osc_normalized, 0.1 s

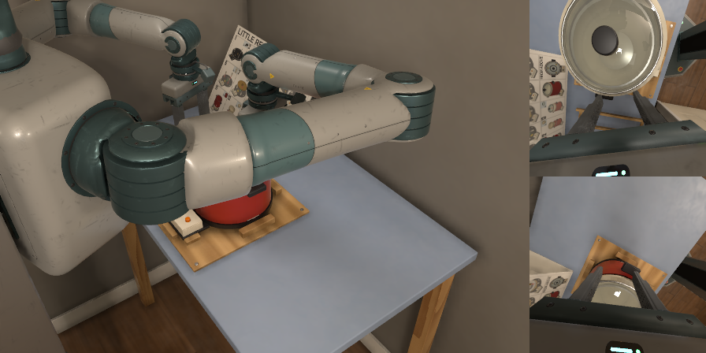R 529 -82 194, -2 0 -100, -100 -2 2, 70. L 531 140 193, 0 -1 -100, -100 0 0, 71. Base. Camera -251 -666 961, 62 46 -64, 58 -81 -2

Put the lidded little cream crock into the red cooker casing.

[0.000, -0.002, -0.022, 0.000, 0.000, 0.000, -0.09, 0.000, -0.002, -0.023, 0.000, 0.000, 0.000, -0.10, 0.000, 0.000, 0.000]
